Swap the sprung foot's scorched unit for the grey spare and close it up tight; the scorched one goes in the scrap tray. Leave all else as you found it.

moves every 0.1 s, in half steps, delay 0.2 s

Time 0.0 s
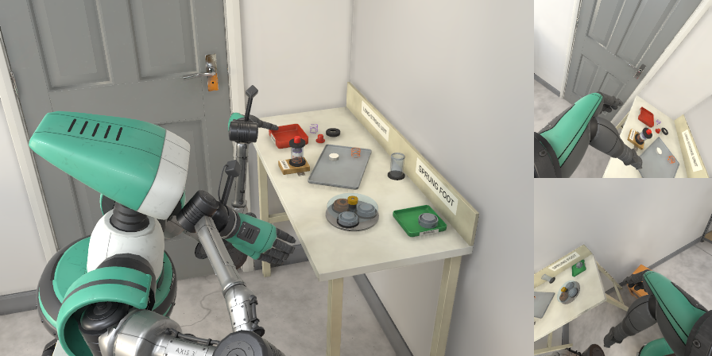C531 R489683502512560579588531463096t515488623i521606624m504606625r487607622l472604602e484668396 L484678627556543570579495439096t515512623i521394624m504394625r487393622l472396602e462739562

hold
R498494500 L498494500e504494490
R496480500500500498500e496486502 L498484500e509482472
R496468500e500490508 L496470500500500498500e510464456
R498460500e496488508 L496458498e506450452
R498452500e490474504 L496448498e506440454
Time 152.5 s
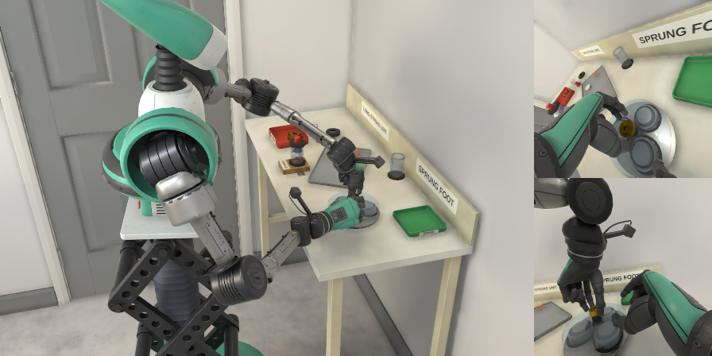C531 R550731597537546581586450489021t516522624i515572626m507544574r490540566l479539559e475704488 L554736620501600499470500404043t515482624i524424626m506425626r490459566l479461560e488672655

L497500501501484503500
hold
L500500500500500500500
hold
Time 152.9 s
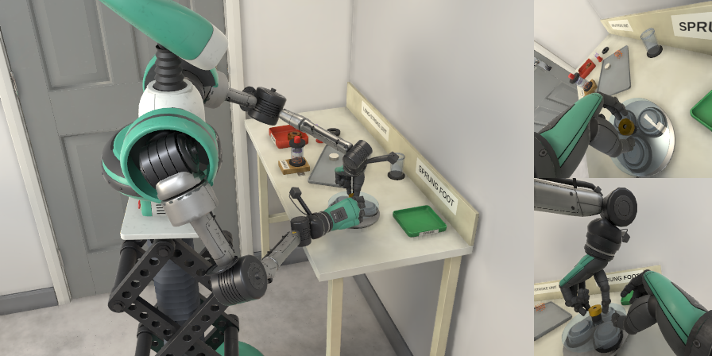C531 R550731597537546581586450489021t516522624i515572626m507544574r490540566l479539559e475704488 L554736619500600500503500400043t515482624i524424626m506425626r490459566l479461560e491674648

Lt500499500i500503500m500502500
Lt500495500i500507500m500506500
hold
L498498499500502500500t500495500i500507500m500506500
Lt500496500m500505500
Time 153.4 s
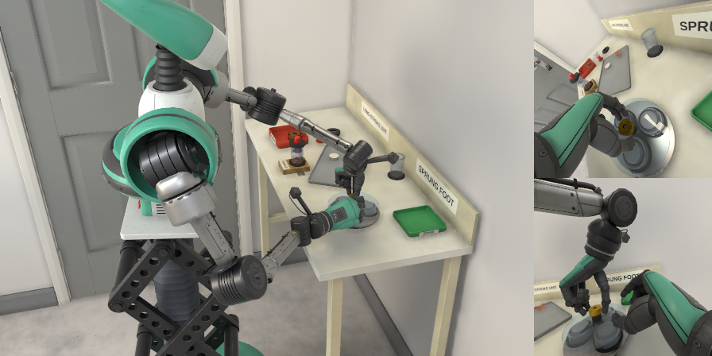C531 R550731597537546581586450489021t516522624i515572626m507544574r490540566l479539559e475704488 L554736619500600500503500400039t515481624i524427626m506427626r490459566l479461560e491674648

L500498500500502500500t500496500
L499500502500502500500t500498499i500503499m500501499
L499500502500520500500t501490498i499507498m500504498r500500499l500500498
L500500500500544500500t501483495i499510497m500507497r500500497
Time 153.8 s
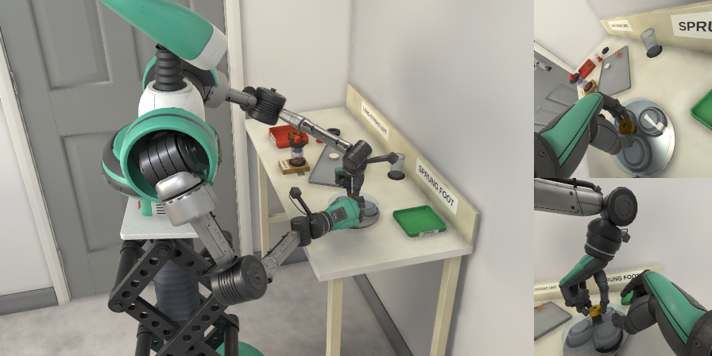C531 R550731597537546581586450489021t516522624i515572626m507544574r490540566l479539559e475704488 L554735619500600500502500400028t515476625i524433626m506433626r490459566l479461560e491674648

L502498501498572499500t501479494i498511497m500509497l501500497e476476554
L501498503498596499500r500500497
L502498504499610497500t502479494i498512497m500509497r500500497l501499497
L503498502499614497500t502480494e445460579
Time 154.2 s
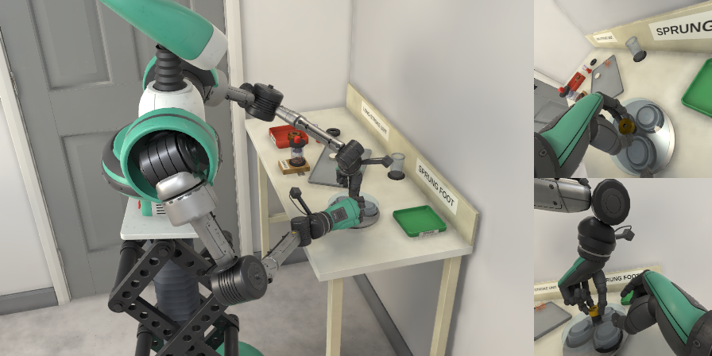C531 R550731597537546581586450489021t516522624i515572626m507544574r490540566l479539559e475704488 L554736619500600500474500403025t515474624i524434625m506435625r490460563l479461558e489672654

L503496502498616499500t502481495i499510497m500507498r500500497l500500498
L503496502498616499500t502483495i499509497m500506498r500500497l500500498
L503496499499612497500t502486497i499508498m500504499l500500498e451458549
L501496498499610497500t501488497i499507498r500499497l500499498
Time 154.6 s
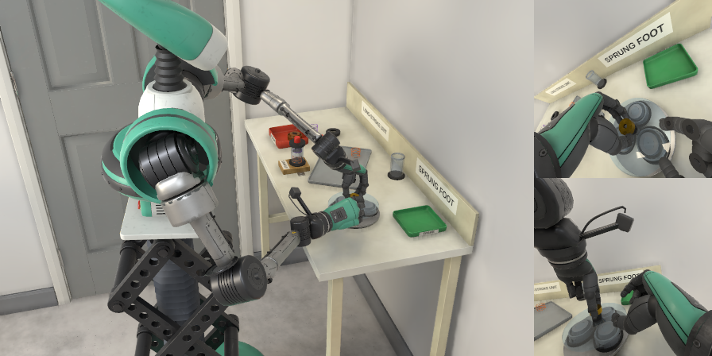C531 R550731597537546581586450489021t516522624i515572626m507544574r490540566l479539559e475704488 L554736619499600500413499451025t515475624i524435626m506436625r490460560l479460555e478665669

L501496498497598498500t501490498m500503499e483456522
L502496501497580498500t501491498i499506498l500499499
L502494501498568499500t501492498r499499499l500499499
L502494501498564499500
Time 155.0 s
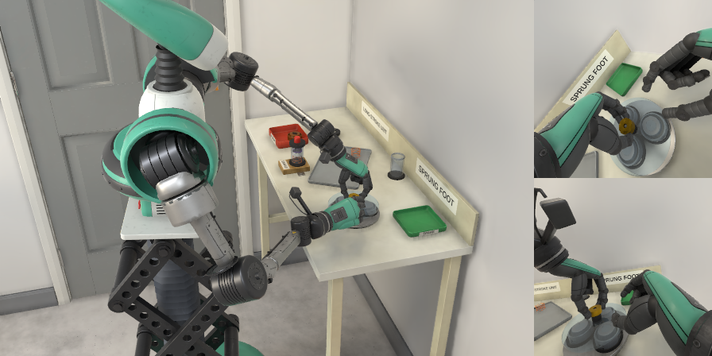C531 R550731597537546581586450489021t516522624i515572626m507544574r490540566l479539559e475704488 L554736619499600501405499532026t515475624i524434626m506434625r490459557l479460552e471655677

L503496499498562499500t500491498i499508498r499498499l500499499
L502496501498562499500t500488497i498509498m500506498
L502494501498562499500t500486496i498510497m500507497
L503496499500572500500e520538477
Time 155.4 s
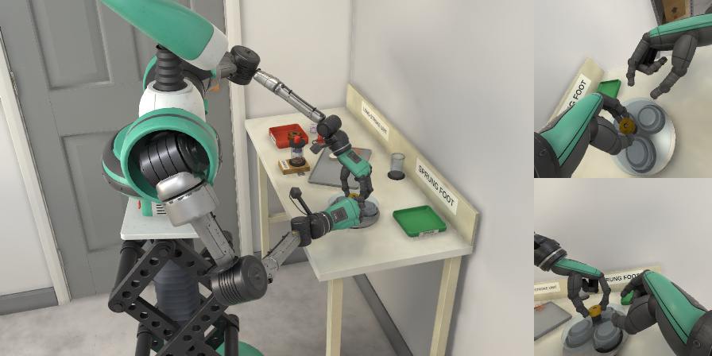C531 R550731597537546581586450489021t516522624i515572626m507544574r490540566l479539559e475704488 L554736619499600501425499566026t516474624i524434626m506434625r490458556l478459551e473653676

L501496498500592500500t500487497
L498496499498608499500
L497496498497614501500t500485496i498512497
L497496498499614502500m499508497
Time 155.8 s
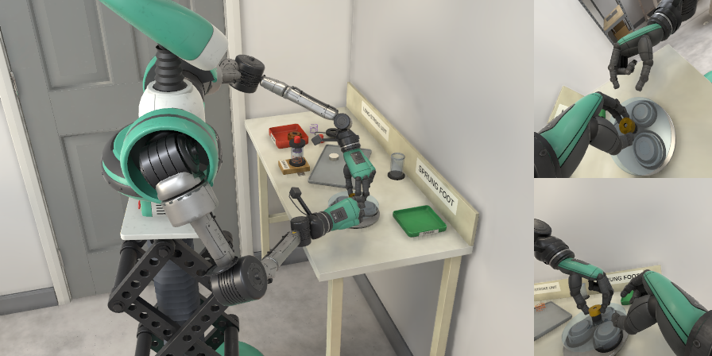C531 R550731597537546581586450489021t516522624i515572626m507544574r490540566l479539559e475704488 L554736619500600501479499598025t516474624i524433626m506435625r490457556l478458551e481661669

L496496499500614500500t501486496i499511497e583500404
L496498499500616500500t501491498i499508498m500505498
L496498499501616498500t502492498e565486394
L497496501503602499500
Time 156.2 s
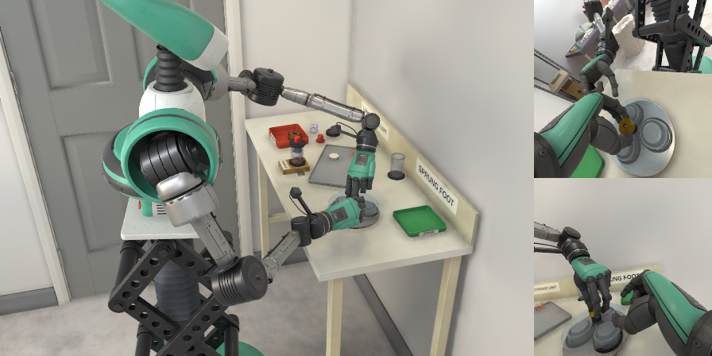C531 R550731597537546581586450489021t516522624i515572626m507544574r490540566l479539559e475704488 L554736619500600500547500588025t514474624i524434626m505435625r490457556l478458551e492663655

L501496503503576499500t503489498
L501496503500548500500
L501498503500522500500t502488497
L501498503t502487497i499508498m500506498
